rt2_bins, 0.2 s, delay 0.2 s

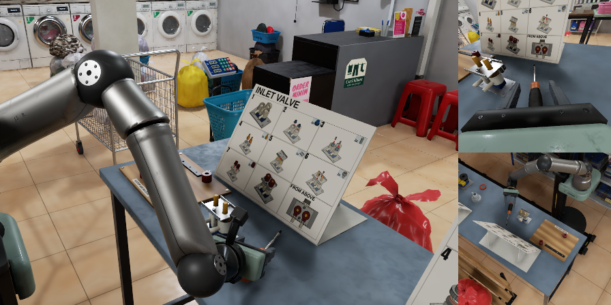R -306 -503 51, 42 -81 -41, -89 -45 0, 60. Base. Camera -825 -73 582, 74 -51 -43, -56 -83 3

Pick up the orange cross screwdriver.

0 128 128 126 128 128 128 116 128 128 128
